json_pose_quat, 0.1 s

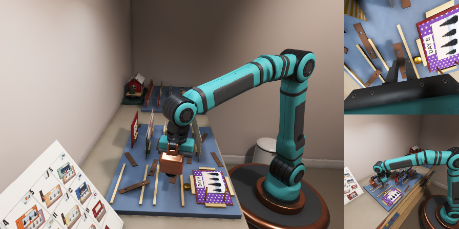R 362 -655 69, 0 0 -100, 26 97 0, 19. Base. Camera 969 -741 532, -92 10 -38, 9 99 5
{"arm": {"position": [0.362, -0.655, 0.069], "rotation": [0.002, -0.129, -0.992, -0.001], "gripper": 0.019}, "base": [0.000, 0.000, 0.000]}

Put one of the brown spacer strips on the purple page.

{"arm": {"position": [0.371, -0.637, 0.074], "rotation": [0.002, -0.228, -0.974, -0.001], "gripper": 0.014}}
